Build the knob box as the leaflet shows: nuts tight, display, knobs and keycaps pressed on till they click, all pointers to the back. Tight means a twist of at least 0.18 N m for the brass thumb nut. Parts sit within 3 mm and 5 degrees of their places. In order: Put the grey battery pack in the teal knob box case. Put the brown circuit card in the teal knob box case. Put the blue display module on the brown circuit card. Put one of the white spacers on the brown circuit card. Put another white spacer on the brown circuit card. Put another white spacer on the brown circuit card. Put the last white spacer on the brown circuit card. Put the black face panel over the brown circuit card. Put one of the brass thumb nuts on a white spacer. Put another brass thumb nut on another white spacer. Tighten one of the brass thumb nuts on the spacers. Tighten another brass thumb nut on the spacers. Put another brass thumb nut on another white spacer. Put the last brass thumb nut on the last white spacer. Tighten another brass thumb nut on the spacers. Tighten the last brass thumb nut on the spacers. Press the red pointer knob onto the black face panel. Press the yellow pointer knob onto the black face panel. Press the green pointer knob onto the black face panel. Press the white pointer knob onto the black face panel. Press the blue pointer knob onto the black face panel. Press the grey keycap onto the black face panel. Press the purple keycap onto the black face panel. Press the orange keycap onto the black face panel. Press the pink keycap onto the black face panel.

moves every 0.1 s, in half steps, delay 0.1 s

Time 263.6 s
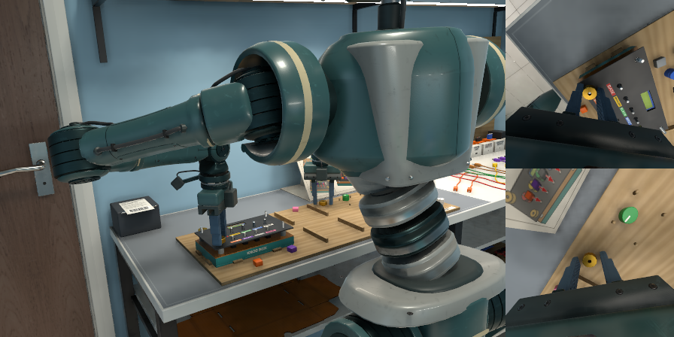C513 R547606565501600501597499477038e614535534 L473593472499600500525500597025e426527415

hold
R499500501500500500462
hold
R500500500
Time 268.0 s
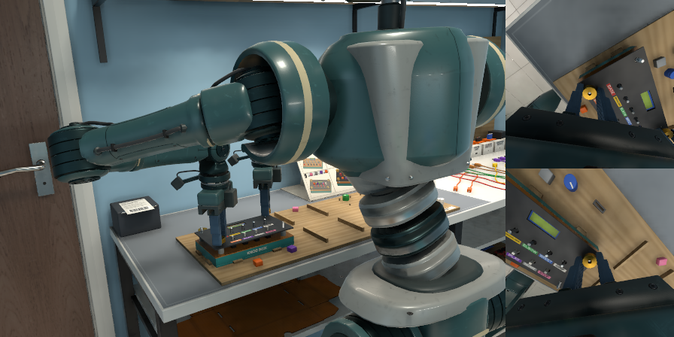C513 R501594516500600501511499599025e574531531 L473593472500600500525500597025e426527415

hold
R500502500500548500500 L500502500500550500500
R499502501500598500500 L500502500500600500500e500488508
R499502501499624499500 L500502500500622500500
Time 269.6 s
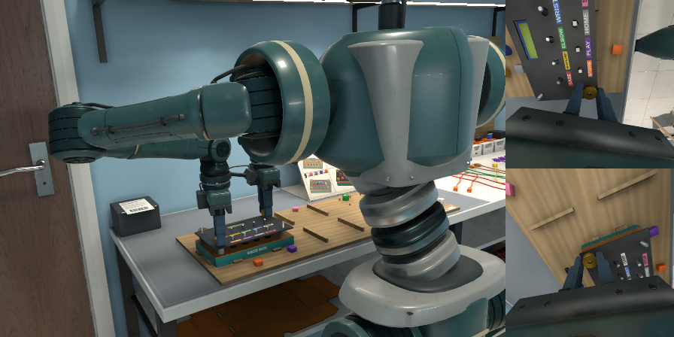C513 R501594516501600500525500403025e575544526 L474593472500600500510500401025e425519419

R499502504501626501500 L496502499499624501500
R500502506501624501500 L496502499499622501500e499486504
R500502506500624500500 L494502500499622501500
R500502506500626500500e499518489 L494502500499622501500
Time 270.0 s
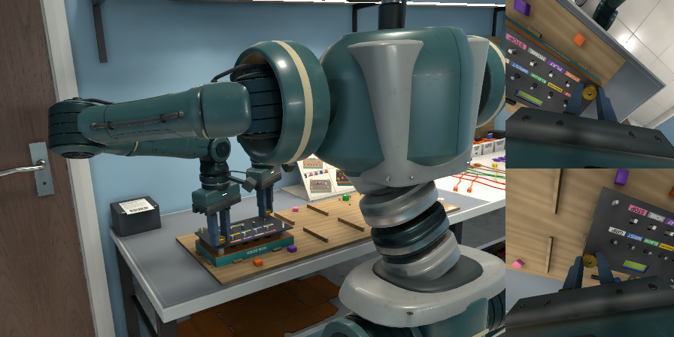C513 R501594516500600501441501419025e575549523 L474593472500600500429500429025e425517419

R500502506500628500500e501508493 L494502500499624501500
R500502506500626500500e501502499 L496502502499624501500
R500502506500616500514e501502499 L496502502499614501514
R500502506500574500508 L497502500499572501508
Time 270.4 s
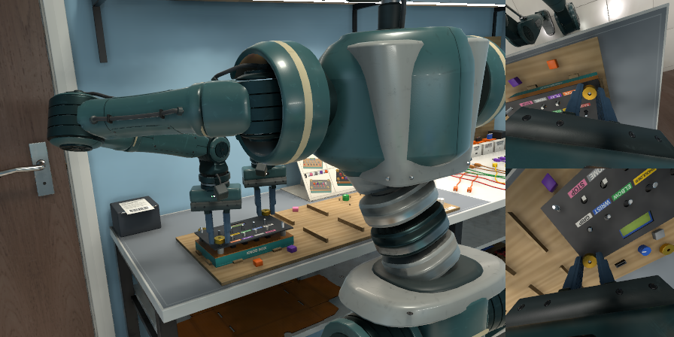C513 R501594516501600500400501496025e574552521 L474594472500600500401500511025e425515420

R500502506500530500500 L499502501500528500500
R500500500
R500498497500492500500 L500498500500492500500
R499500499500450500500 L500498500500450500500
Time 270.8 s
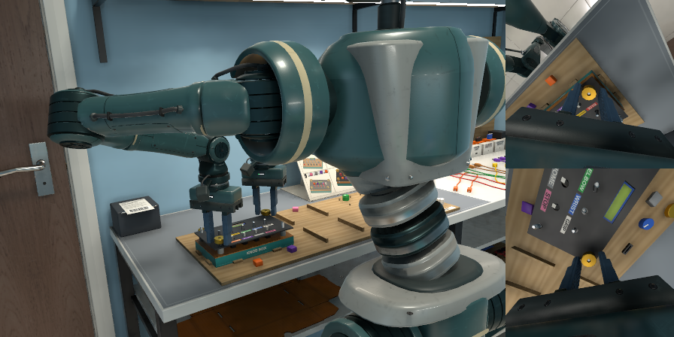C513 R501595517501600500404500529033e575552521 L473594472500600500409500542033e425514420

R500500500501406501500 L500500500500406500500
R500500500501382501500 L500502500500382500500e500508497
R500500500501378499500 L500500500501378501500
R500500500501378499500 L501500501501378501500
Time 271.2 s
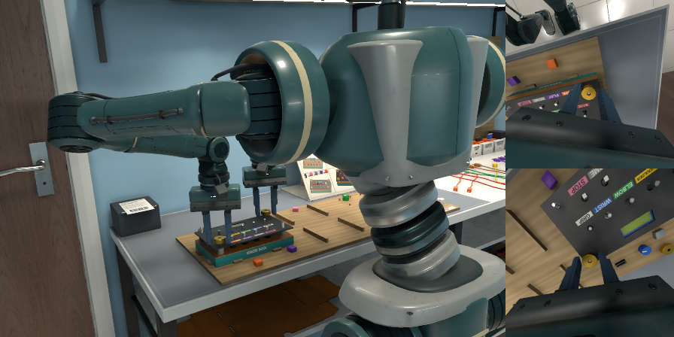C513 R501595516500600501404500473033e575549524 L473594472500600499401500487033e425515420

R500500500500378500500 L500500500500378500500
R500500500500378500500 L500500500500378500500
R500498500500378500500 L501500499500376500500e500506497
R500500500500378500500 L501500499500378500500
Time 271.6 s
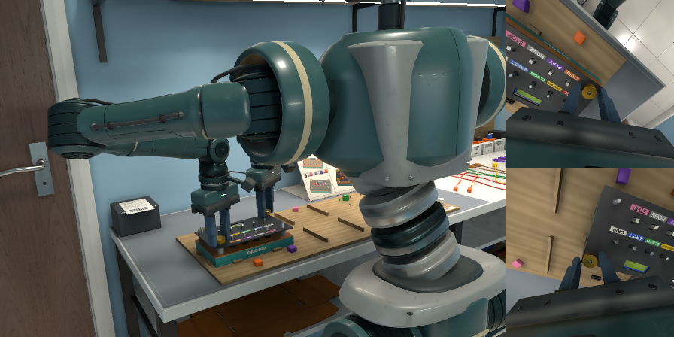C513 R501595516501600501460501408033e575542527 L473594472500600500448500415033e425518419

R500500500500376500500 L501500501500378500500
R500500500500378500500 L500500500500378500500
R500500500500376500500 L500500500500376500500
R500500500500378500500 L500500500500376500500e501508499
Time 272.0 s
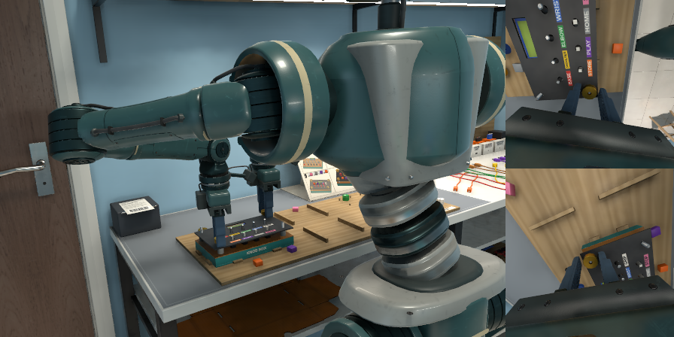C513 R501595516500600501546501411033e575537529 L474594472500600500533500406033e425520418

R501500499500378500500 L500502500500378500500
R501500499500378500500 L500500500500378500500
R500500500500378500500 L500500500500378500500
R500498500500378500500 L500500500500378500500e501506499
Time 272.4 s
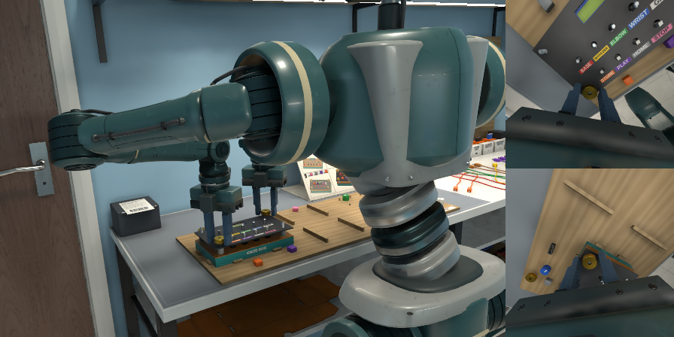C513 R501595516500600501598500480033e574533531 L473594472500600500594500467033e425523417

R500500500500376500500 L500500500500376500500
R500500500500376500500 L500500500500378500500
R500500500501378499500 L501500499500378500500
R499500499500376500500 L500500500500376500500
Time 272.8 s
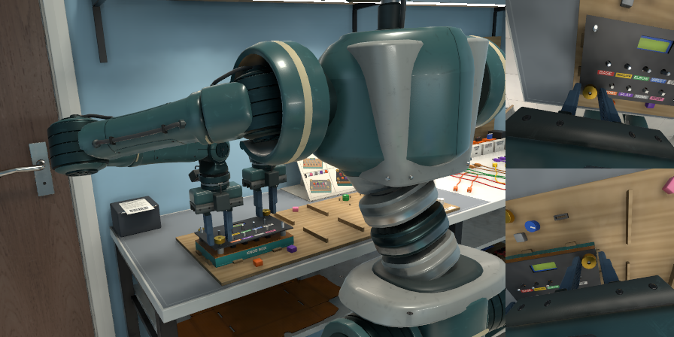C513 R501595517500600501578499563033e574529531 L473594472500600500586500551033e426525416

R500500500500384500467 L501500501500384500467e501510499
R500500500500426500500 L500500500500426500500
R500500500500470500500 L500500500500470500500
hold
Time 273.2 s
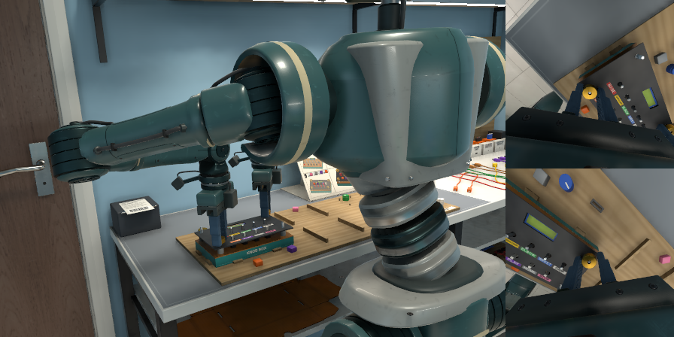C513 R501594516500600501513499599025e573527532 L474594472500600500527500596025e426527416

hold
hold
R501500501501550499500 L500500500500550500500
R501500501501600499500 L500500500500600500500
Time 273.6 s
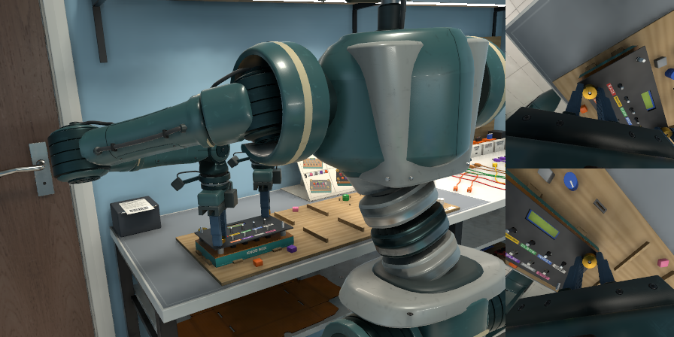C513 R501594516500600500513499599025e573527532 L474594472500600500527500596025e426527416

R501500501500624500500e504520496 L500500500500624500500e497486506
R500500503500622500500 L499500499500622500500
R500500503500622500500 L499500499500622500500
R499500501500624500500 L499500499500624500500e499486504
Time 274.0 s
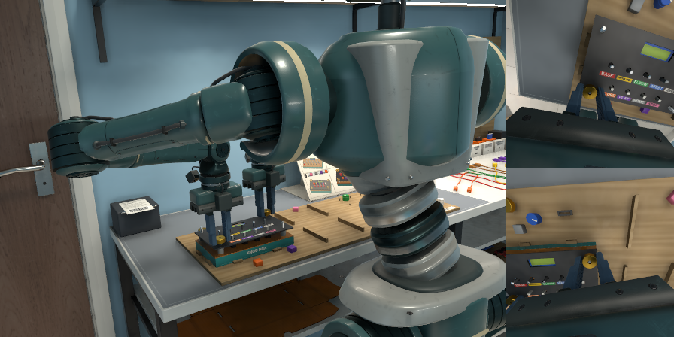C513 R501595516500600501584499554025e574530531 L474594472500600500591500542025e426525416

R500500503500626500500 L499500499500624500500
R500500503500624500500 L499500499500622500500
R500500503500622500500 L499500499500622500500
R500500503500624500500 L499500499499626501500e499486507
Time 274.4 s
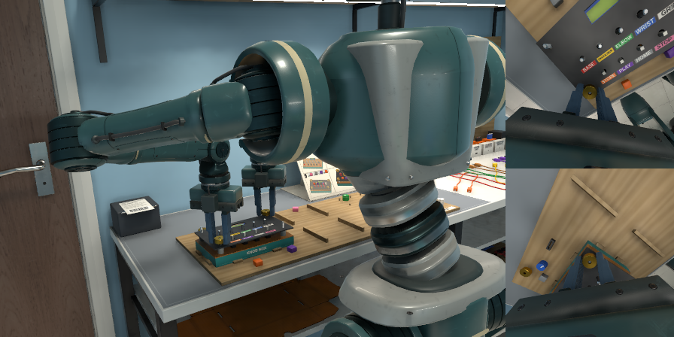C513 R501595516500600501595500468025e574533530 L474594472500600500590500456025e426523417

R500500503500624500500 L499500499499624501500
R500500503500624500500 L499500499499624501500
R500500503500624500500e501526490 L499500499499624501500e499484507
R500500503500624500500 L499500499499622501500
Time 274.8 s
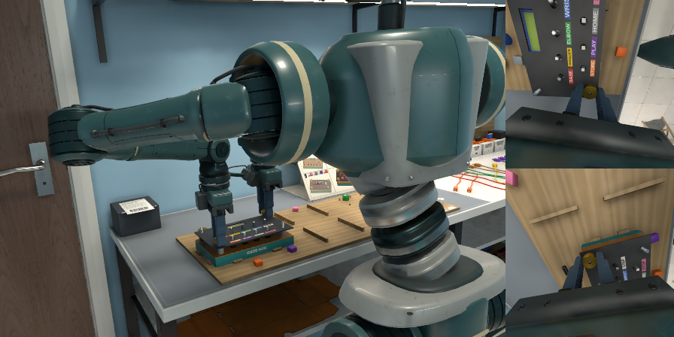C513 R501595516500600501535501406025e575537529 L474594472500600500521500402025e425521418

R500500503500622500500 L499500499497622500500
R500500503500622500500 L499500499499624499500
R500500503500624500500 L499500499500624500500e502486507
R500500503500624500500 L499500499499624501500
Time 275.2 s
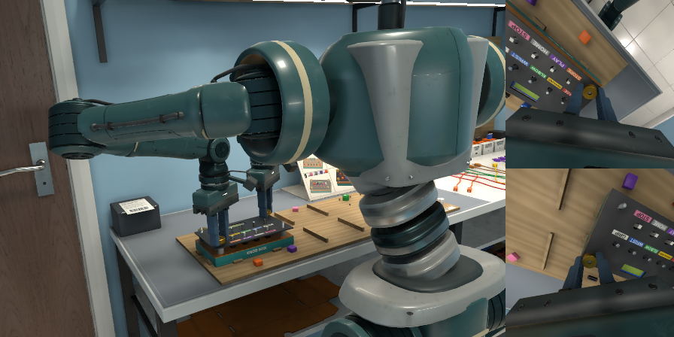C513 R501595516501600501450501413025e575542527 L474594472500600500438500422025e425518419

R499500504500626500500 L499500499499624501500
R499500504500626500500 L499500499499624501500
R499500504500622500500 L497500497499622501500e502486507
R499500504501614501514e499530480 L497500497497614500514
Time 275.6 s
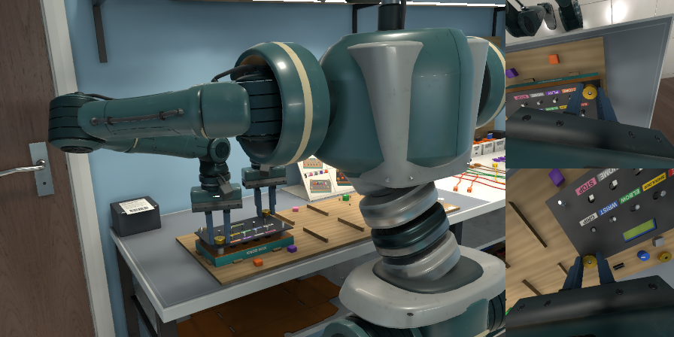C513 R501595516501600501401501485025e575547525 L474594472500600500400500499025e425516420

R499500504501574501508 L497500497497574500508
R500500500500530500500 L500500500500530500500
hold
R499500499500492500500 L500500500500492500500
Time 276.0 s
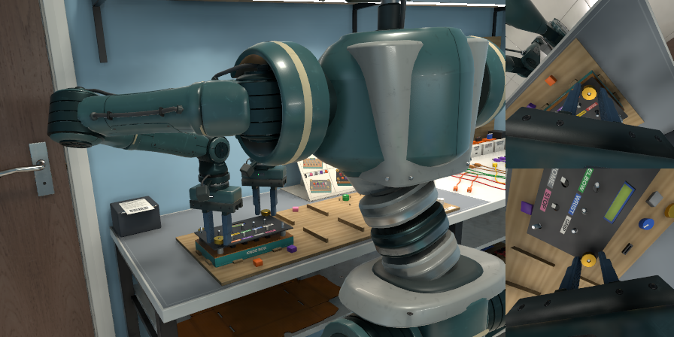C513 R501595517501600501404500530033e575552522 L473594472500600500409500542033e425514421

R499500499500450500500 L500500500500450500500
R500500500500404500500 L500500500500404500500
R501500501500382500500 L500500500501382501500
R501498499500376500500 L500500500501376501500e500506497
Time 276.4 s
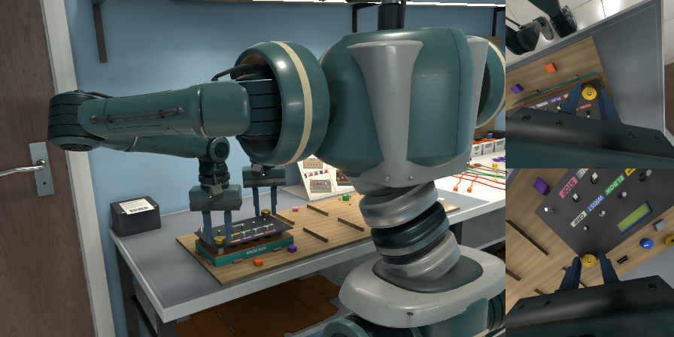C513 R501595517501600501401501484033e575549523 L473594472500600499400500498033e425515420

R500498497500376500500 L500500500500378500500
R500500500500378500500 L501500501500378500500
R500502500500378500500 L501500499500376500500
R500500500500376500500 L501500499500376500500
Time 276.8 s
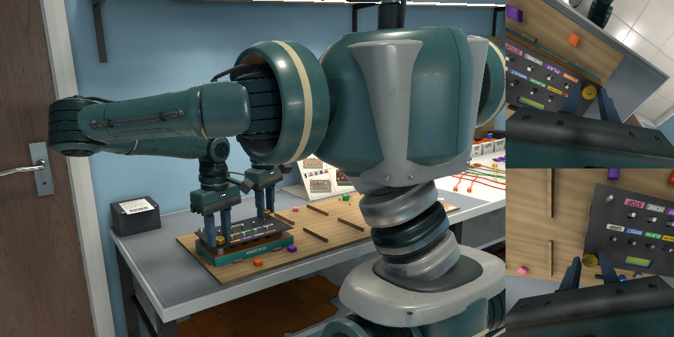C513 R501595517500600501450501414033e575543527 L473594472500600499438499421033e425517419

R500498500500376500500 L500500500500376500500e500506497
R500500500500376500500 L500500500501376501500
R500500500500376500500 L501500501501376501500
R501500499500378500500 L500500500500378500500
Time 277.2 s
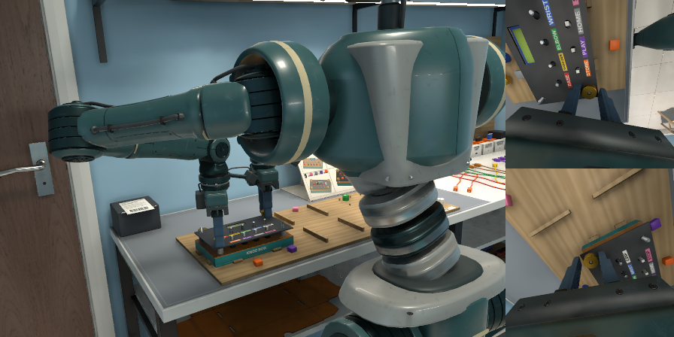C513 R501595517500600501536501407033e575538529 L474594472499600500523500403033e425519418

R501498499500378500500 L500500500500378500500
R500500500500376500500e497488503 L500500500500378500500
R499500499500376500500 L500500500500376500500
R499500499500378500500 L500500500500378500500e500506497
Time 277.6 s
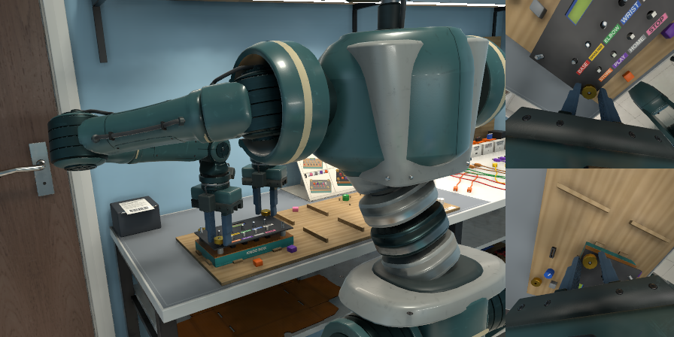C513 R501595517500600501595500469033e575534530 L473594472499600500590500456033e426523417

R500498500500378500500 L500500500500376500500
R500500500500376500500 L501500499500376500500
R500500500500376500500 L501500499500376500500
R500500500500376500500 L500500500501376501500e501510496
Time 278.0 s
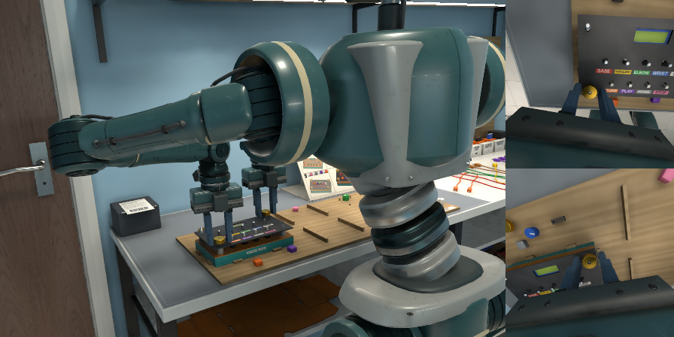C513 R501595516500600501584499554033e574531531 L473594472500600499591501542033e426525417

R500500500500378500500 L501500501501378501500
R500500500500384500467 L501500501500386500467
R500500500500426500500 L500500500500428500500
L500500500500470500500
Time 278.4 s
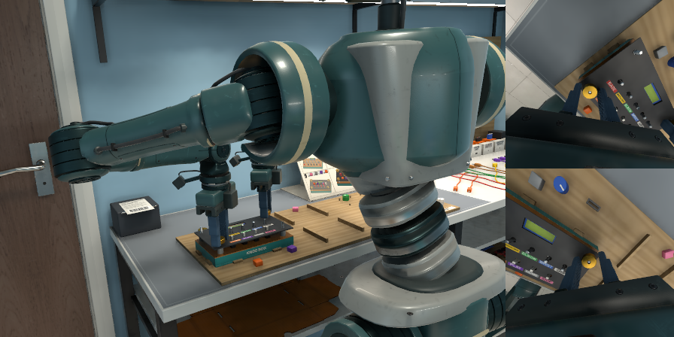C513 R501595516501600501516499599028e573528532 L473594472499600499530501595027e426527416

hold
hold
hold
R501500501501550499500 L499500499500550500500
R501500501501598499500 L499500499500600500500e497484503
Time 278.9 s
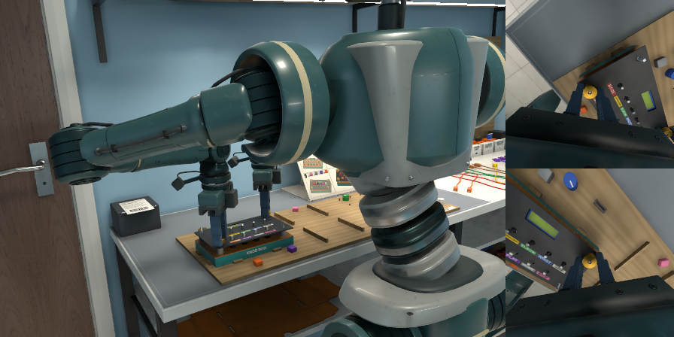C513 R501595516500600500511500599025e573527532 L474594472499600500524500597024e426528416

R501500501500622500500 L500500500499622499500
R500500503500624500500 L500500500499622499500
R500500503500622500500 L500500500500622500500
R499500501500622500500 L500500500500622500500e497482506
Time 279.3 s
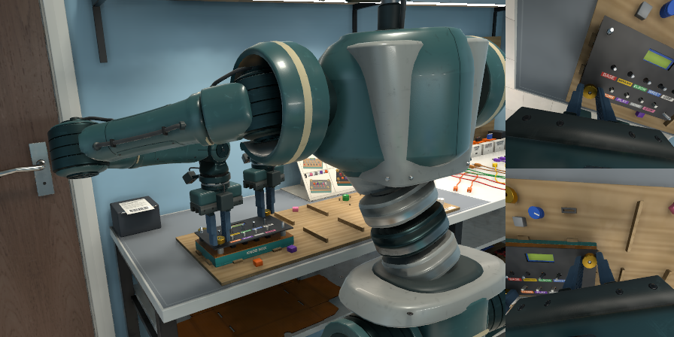C513 R501595516500600501578499562025e574529531 L474594472500600500586500551023e426525416

R499500501500624500500 L500500500500624500500
R500500503500626500500e503522494 L500500500500626500500
R499500501500626500500 L500500500500626500500
R499500501500624500500 L500500500500624500500
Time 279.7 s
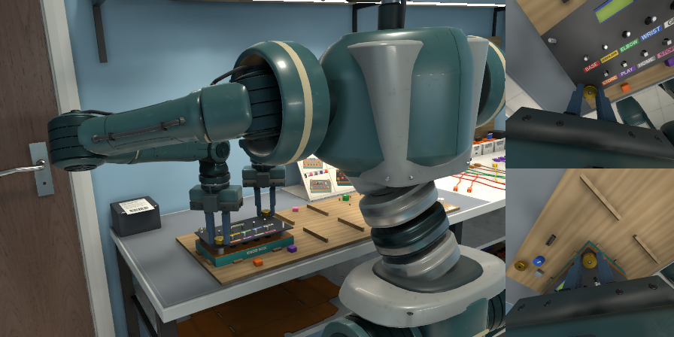C513 R501595516500600501598500479025e574533531 L473594472500600500594500466023e425522417

R499500501500622500500 L500500500500622500500
R499500501500622500500 L500500500500622500500e499486504
R499500501500624500500 L500500500500624500500
R500500503500626500500 L499500499499624501500
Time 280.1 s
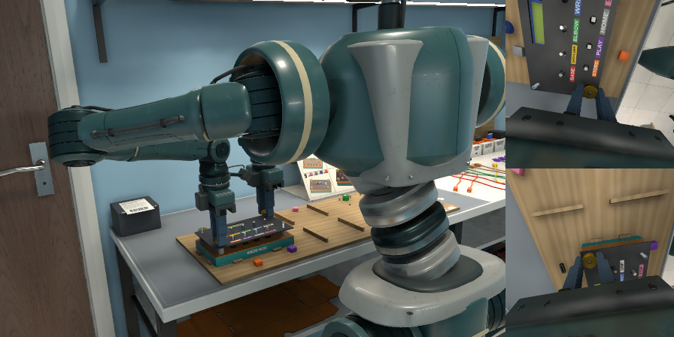C513 R501595516500600501546501411025e575537529 L474594472500600500533500406023e425520418

R500500503500624500500e499528489 L499500499499622501500
R500500503500624500500 L499500499499624501500e500484508
R500500503499624501500 L499500499497624500500
R500500503499624501500 L499500499497626500500
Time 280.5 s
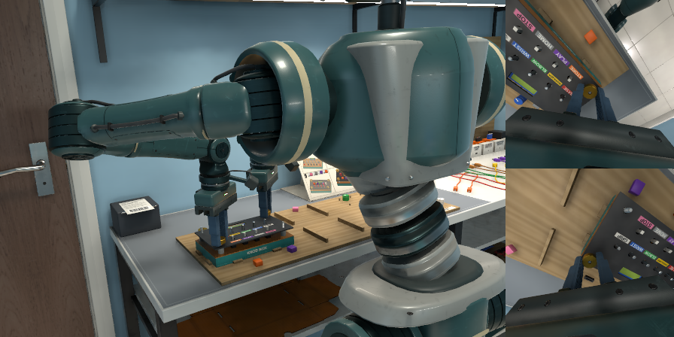C513 R501595516501600501460501409025e575542527 L474594472500600500448500415023e425518419

R500500503500624500500 L497500497499624501500
R499500504500624500500 L497500497499622501500e499482504
R499500504500624500500 L497500497499624501500
R500498506500616500515 L497500497499616501515
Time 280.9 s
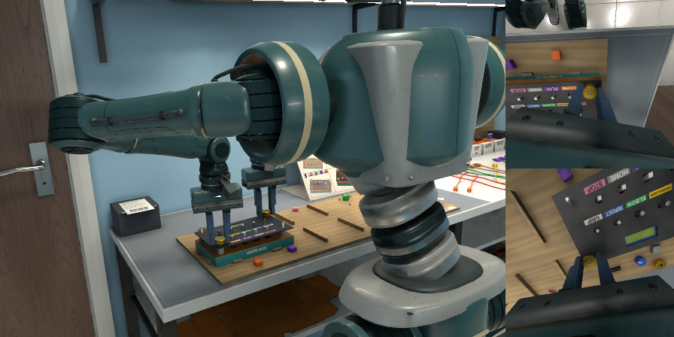C513 R501595516501600501403501474025e575547525 L474594472500600500401500488023e425515420

R500498506500574500508 L497500497499572501510
R500500503500530500500 L497500500499528501500
hold
R500500500500492500500 L500500500500492500500
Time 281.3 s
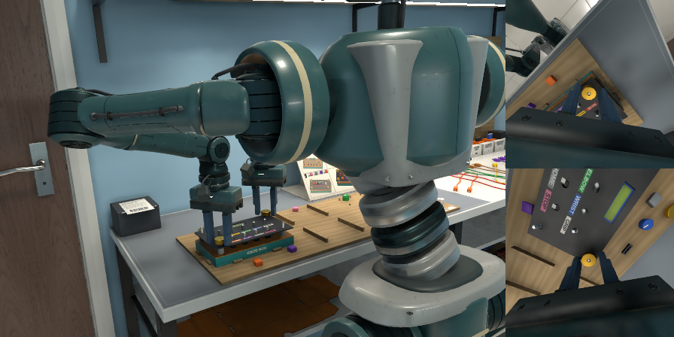C513 R501595517501600500404500529033e575550522 L474594472500600499409500542033e425514421

R500500500500450500500 L500500500500450500500
R500500500500404500500 L500500500500406500500
R500500500500382500500 L500500500501382501500e500508497
R500500500500378500500 L500500500501376501500
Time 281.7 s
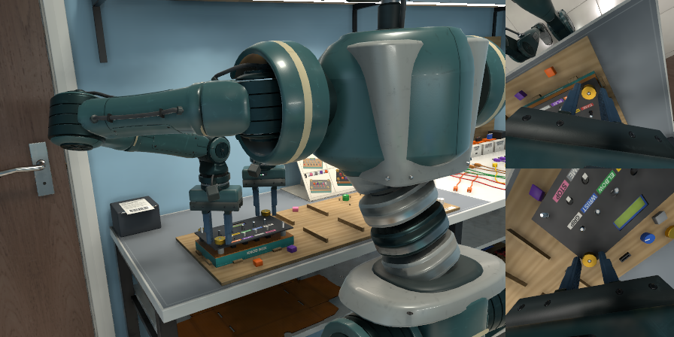C513 R501595517501600501400501495033e575548524 L474594472500600499400500509033e425515420

R500498497500376500500 L500498500501376501500
R499498499501376501500 L500500500500376500500
R500500500501376501500 L500500500500376500500e501510499
R500500500500376500500 L501500499500376500500
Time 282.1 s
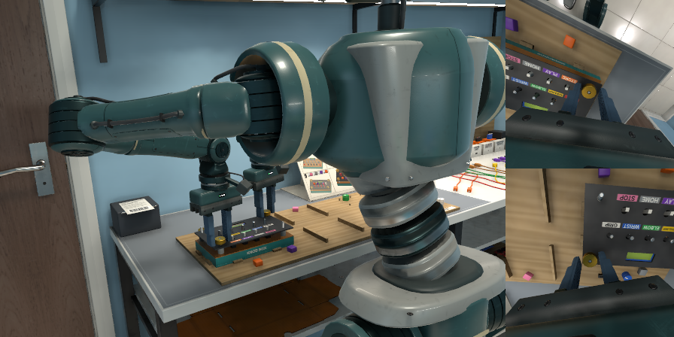C513 R501595516501600501440501420033e575542527 L473594472499600500430499429033e425517419

R500500500500376500500e499482507 L501500501501376501500
R500500500500376500500 L501500499500376500500
R501500499500376500500 L500500500500376500500
R500498500500376500500 L500500500500378500500e500510494
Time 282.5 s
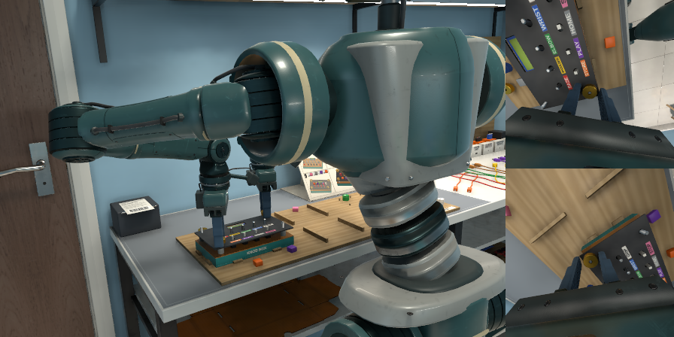C513 R501595516500600501525501403033e575538529 L474594472500600499512499401033e425520418

R500500500500376500500 L500500500501376501500
R500500500500376500500 L500500500501376501500
R501500499500376500500 L500500500500376500500e501512496
R500500500500376500500 L500500500500376500500
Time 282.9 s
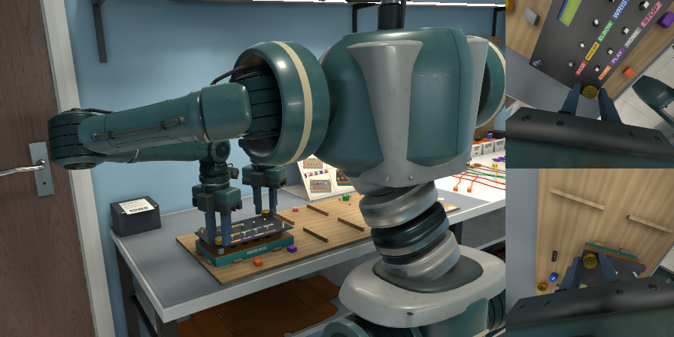C513 R501595517500600501591500458033e574534530 L473594472499600500584500446033e425522417

R500500500500378500500 L500500500500378500500
R500500500500376500500 L501500499500376500500e500508494
R499498499500376500500 L500500500500378500500
R500500500500378500500 L501500501500378500500
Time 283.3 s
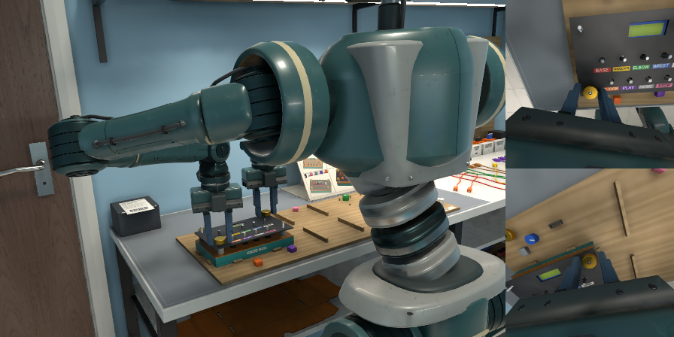C513 R501595517500600501589499545033e574530531 L473594472500600499595501532033e426525416

R500500500500378500500 L501500501500376500500
R500500500500386500467 L500500500501386501467e501506499
R499500499500426500500 L500500500501428501500
R500500500 L500500500500472500500
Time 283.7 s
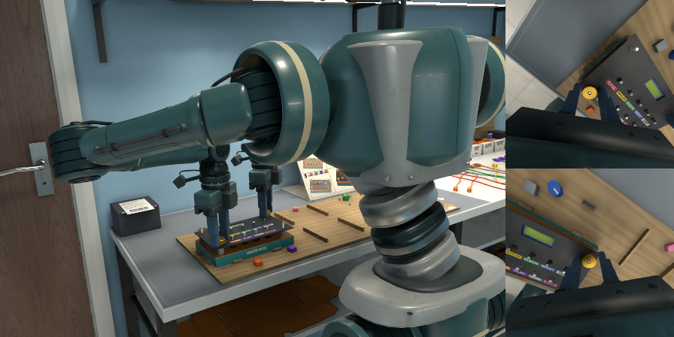C513 R501595516500600500523499597032e573527532 L473594472500600499536501593033e426527416

hold
hold
hold
R501500501500548500500 L500500500500550500500
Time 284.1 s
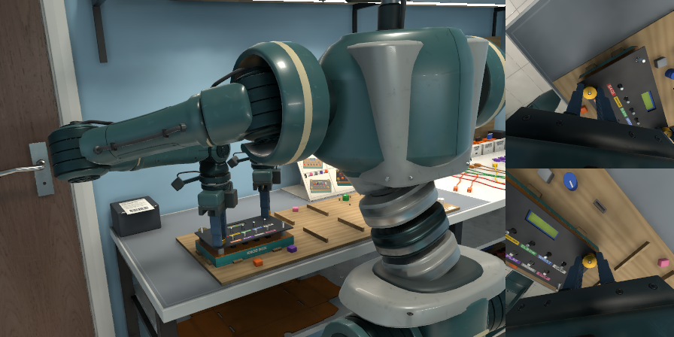C513 R501595516500600500511500599025e573527532 L473594472499600500524500597023e426527416

R501500501501598499500 L500500500500600500500
R501500501501622499500 L500500500500622500500
R501500501500624500500 L499500499499622499500e499486504
R501500501500624500500e506520497 L499500499499624499500
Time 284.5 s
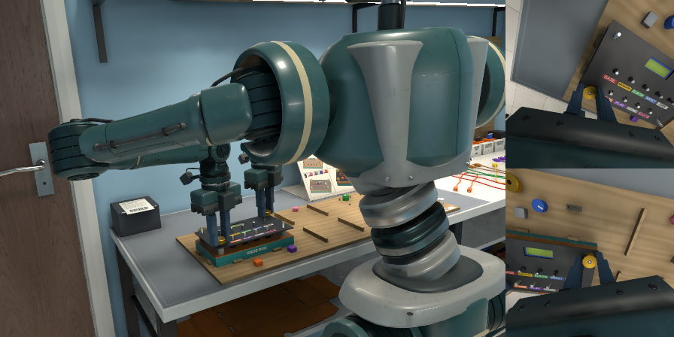C513 R501595516501600501570499571025e573528531 L474594472499600500580500561023e426526416

R500500503500624500500 L499500499500624500500
R500500503500626500500 L499500499500624500500
R500500503500624500500 L499500499500624500500e499484504
R500500503500624500500 L499500499499624501500
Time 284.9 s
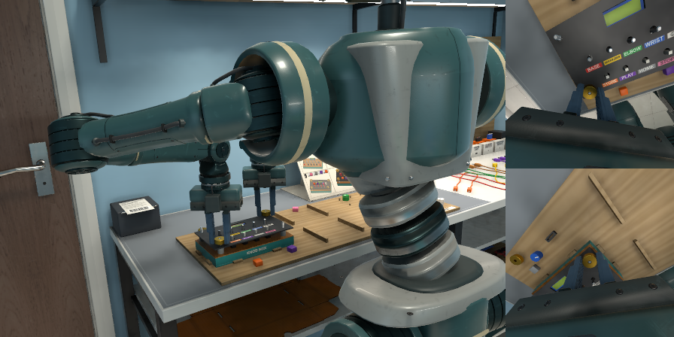C513 R501595516500600501599500490025e574532531 L474594472500600500597500476023e426524417

R500500503500624500500 L499500499499622501500
R500500503500622500500 L499500499499622501500
R500500503500624500500e502526491 L499500499499624501500e496484504
R500500503500624500500 L499500499499624501500
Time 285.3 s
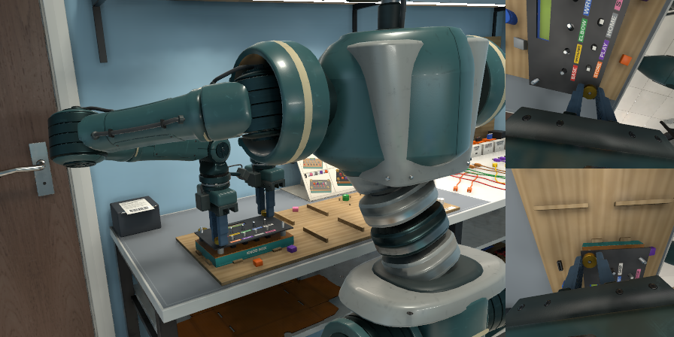C513 R501595516500600501555501416025e575535530 L474594472500600500543500410023e425521418

R500500503500624500500 L499500499499624501500
R500500503500624500500 L499500499499624501500
R500500503500622500500 L499500499499622501500e500484508
R500500503500624500500 L499500499499624501500
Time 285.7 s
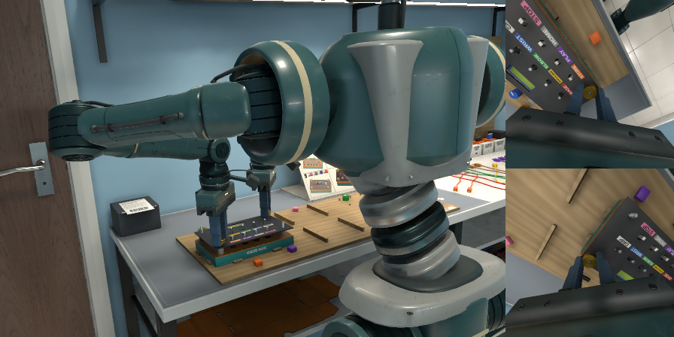C513 R501595516500600501469501405025e575540528 L474594472500600500457500410023e425519419

R499500504500624500500 L497500500499624501500
R499500504499624501500 L499500499499624501500
R499500504499624501500 L499500499499622501500e500482508
R499500504500626500500 L499500499499624501500
